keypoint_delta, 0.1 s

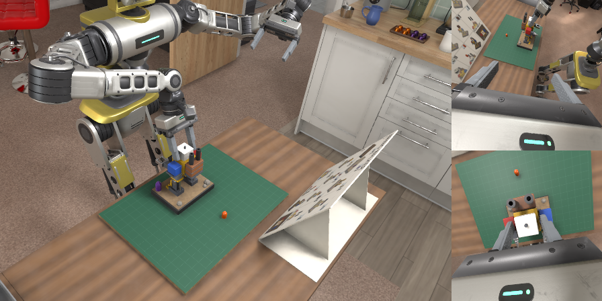R -49 691 807, 26 94 -22, -65 0 -76, 54. L 197 524 1151, -46 59 -66, -82 0 57, 110. Base. Camera 1666, 6 64 76, 99 -10 0

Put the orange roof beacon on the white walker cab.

R500496500500501500500501500 L500500500 B500500500
